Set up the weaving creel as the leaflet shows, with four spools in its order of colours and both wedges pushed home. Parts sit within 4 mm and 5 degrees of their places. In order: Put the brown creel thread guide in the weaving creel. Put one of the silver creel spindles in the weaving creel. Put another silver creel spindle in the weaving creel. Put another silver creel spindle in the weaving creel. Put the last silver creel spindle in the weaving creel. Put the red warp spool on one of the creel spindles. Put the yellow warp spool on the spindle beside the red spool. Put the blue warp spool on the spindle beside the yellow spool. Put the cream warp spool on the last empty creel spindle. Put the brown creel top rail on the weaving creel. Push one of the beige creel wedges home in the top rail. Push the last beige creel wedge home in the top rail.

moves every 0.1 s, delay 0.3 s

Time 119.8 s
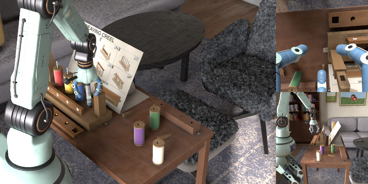C536 R446762605501600501484499599057t500463647i532518647m468518647e425635550

R546506475500502499500
R546506475499502499500
R546506475
R547506475499502500500
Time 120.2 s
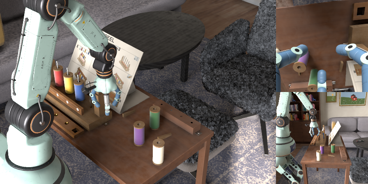C536 R465765593501600501487499599057t500463647i532518647m468518647e430636550

R547506474
R547506474499502499500
R546506475
R545507476500502499500
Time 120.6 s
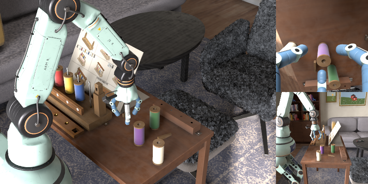C536 R488768580500600501490499599057t500463647i532518647m468518647e440639551

R539512479
R531517484499501499500
R517518492499501499500
R505516497
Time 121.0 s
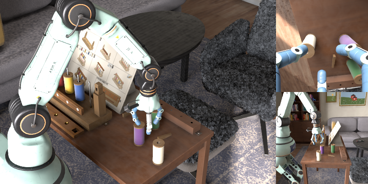C536 R508770569500600501493499600057t500463647i532518647m468518647e452644550

R500509500
hold
hold
hold
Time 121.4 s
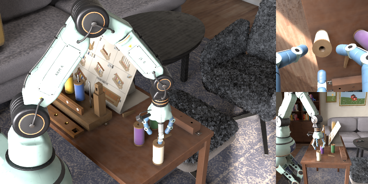C536 R516778565500600500494500600057t500463647i532518647m468518647e461649550

R501505500
R501511500
R501516500
R500519500
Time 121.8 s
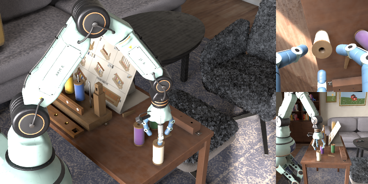C536 R516778565501600500494500600057t500463647i532518647m468518647e461650550

R500518500
R500516500
R500513500
R500509500
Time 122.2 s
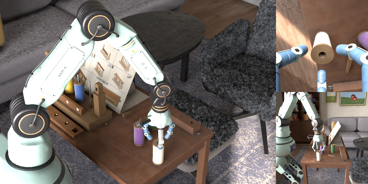C536 R516785565501600500494500600057t500463647i532518647m468518647e465653551

R500504500
hold
hold
Rt500511500i490494500m510495500
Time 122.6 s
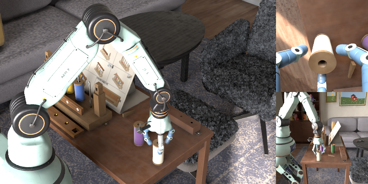C536 R516791565501600500494500600057t500463647i532518647m468518647e468656552

Rt500504499i495497499m505497499
Rt500504500i496498500m503498500
Rt500503500i498499500m502499500
Rt500508498i491495497m508495497
Rt500513496i484491494m516491494
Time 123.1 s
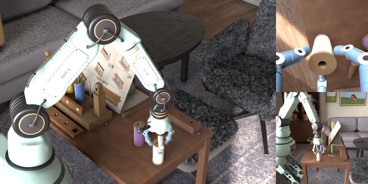C536 R516791565501600500494500600045t500470647i527515647m474515647e468656552

Rt500515494i480488491m519489492
hold
Rm517491492
hold
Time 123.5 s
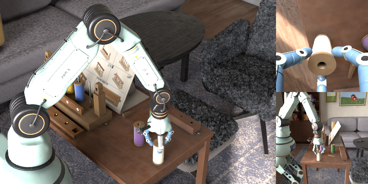C536 R516791565501600500494500600040t500472646i525515646m476514646e468656552

R500496500i482489491
R500488500
R500477500
R499465500
R499458500
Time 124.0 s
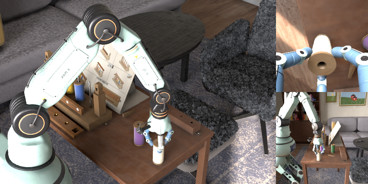C536 R516790565501600500494500600039t500472646i524514646m477513646e468656552

R499453501
R497451504
R492450509500500501500
R485453516
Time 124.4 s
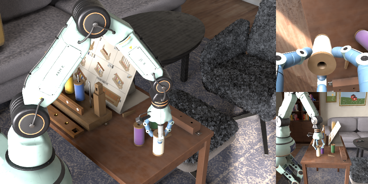C536 R516776565501600500494500600039t500472646i524514646m477513646e460649550

R477459524
R471469531
R467477537
R465484539
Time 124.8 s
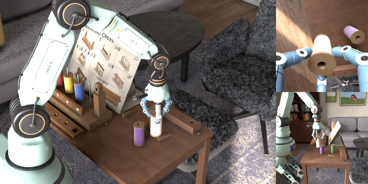C536 R512754569501600500494500600039t500472646i524514646m477513646e445640547

R464488539
R462490540
R463491540
R464491540
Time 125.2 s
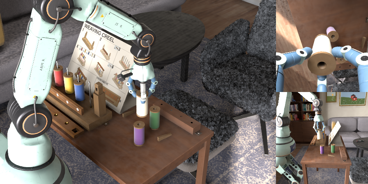C536 R498743583501600500494501600039t500472646i524514646m477513646e433636546

R463491540
R462490540
R463490540
R463491540i482488492m516491493
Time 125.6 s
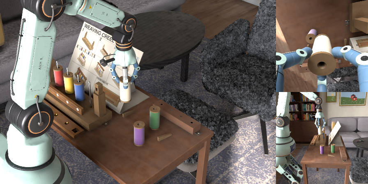C536 R482739601501600500494501600039t500472646i524514646m477513646e428634547

R463491541
R464493540
R468496535
R476502527
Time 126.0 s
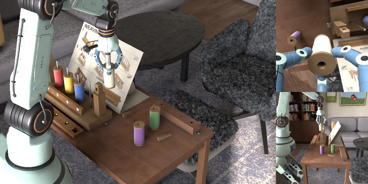C536 R466734618502600500494500600039t500472646i524514646m477513646e426635549

R487511514
R495512505
R499506501
hold
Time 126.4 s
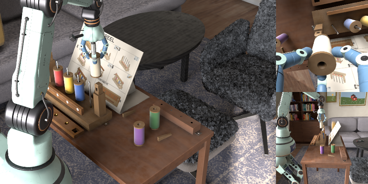C536 R452732632501600500494500600039t500472646i525514646m477513646e425636556

hold
hold
R495501505
R490503511
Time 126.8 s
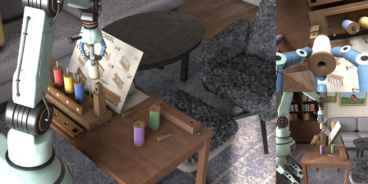C536 R450736634501600500494500600039t500472646i525514646m477513646e426637558

R485507516
R483510517499500499500
R488515512
R495518505
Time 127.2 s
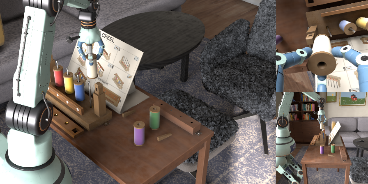C536 R447737637501600500494500600039t500472646i525514646m477513646e426638560

R499518501i482488491m515490493
R500514500
R500512500
R500510500
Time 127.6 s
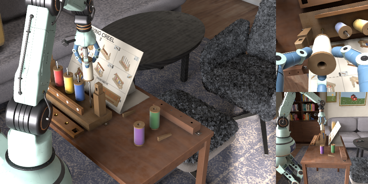C536 R443744641502600499494501600039t500472646i525514646m477513646e426640566

R500511500
R501514500
R501519499
R501524499
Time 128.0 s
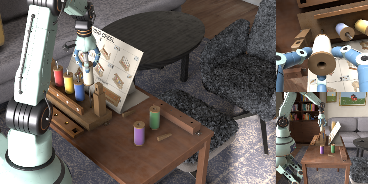C536 R443749641502600499494501600039t500472646i524514646m477513646e426641568

R501528500
R501533500
R500535500
R500536500
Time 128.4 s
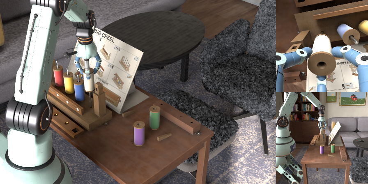C536 R444758641502600499494501600039t500472646i524514646m477513646e428643572

R500532500501500500500
R500527499
R500518499
R500510500
